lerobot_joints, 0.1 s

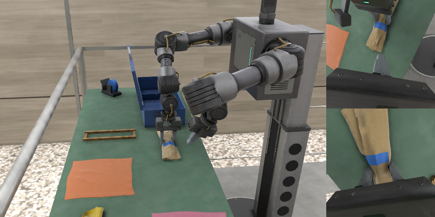R joints 87 -5 -122 88 -58 -3 95, 454 -1 14, 1 0 -100, 100 -2 1, 44. L joints 84 28 -119 141 -58 -58 103, 380 138 95, 42 -31 -85, -91 -13 -40, 0. Torso joints 779. Base. Camera 642 1306 786, -11 -90 -41, -99 13 0
{"right_j1.pos": 86.5, "right_j2.pos": -5.4, "right_j3.pos": -122.3, "right_j4.pos": 88.2, "right_j5.pos": -58.0, "right_j6.pos": -3.1, "right_j7.pos": 95.0, "right_grip.pos": 40, "left_j1.pos": 84.2, "left_j2.pos": 28.2, "left_j3.pos": -119.3, "left_j4.pos": 141.4, "left_j5.pos": -57.7, "left_j6.pos": -57.6, "left_j7.pos": 103.4, "left_grip.pos": 0, "t1.pos": 778.5, "forward.pos": 0.0, "left.pos": 0.0, "turn_left.pos": 0.0}

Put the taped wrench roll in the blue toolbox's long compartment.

{"right_j1.pos": 87.2, "right_j2.pos": -5.2, "right_j3.pos": -121.8, "right_j4.pos": 88.9, "right_j5.pos": -58.5, "right_j6.pos": -2.8, "right_j7.pos": 95.5, "right_grip.pos": 31, "left_j1.pos": 84.2, "left_j2.pos": 28.1, "left_j3.pos": -119.4, "left_j4.pos": 141.5, "left_j5.pos": -57.8, "left_j6.pos": -57.7, "left_j7.pos": 103.7, "left_grip.pos": 0, "t1.pos": 778.6, "forward.pos": 0.0, "left.pos": 0.0, "turn_left.pos": 0.0}
